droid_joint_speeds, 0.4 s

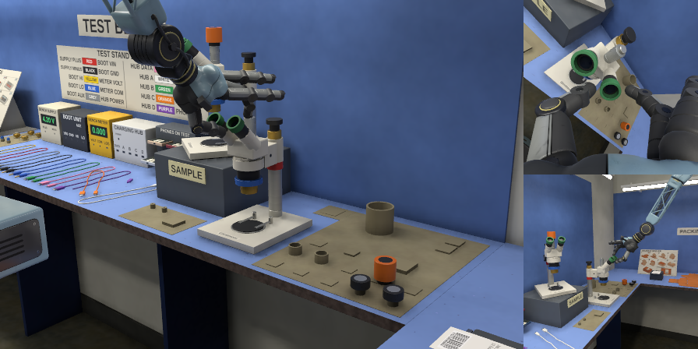R joints -10 21 -9 128 8 -17 40, 762 1 313, 75 -6 -66, 44 -69 57, 51, tips 0 -38 176, 30 122 159, 0 36 178, -30 123 158. Torso joints 624. Base. Camera -322 -855 599, 78 56 -29, 58 -82 -2

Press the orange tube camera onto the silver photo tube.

[-0.01, -0.18, -0.04, 0.11, 0.02, 0.12, -0.04, 0.64, 0.000, -0.011, 0.000, 0.000, 0.003, -0.001, 0.000, 0.008, 0.000, 0.000, 0.000, 0.000, 0.000, 0.000, 0.000, 0.000]
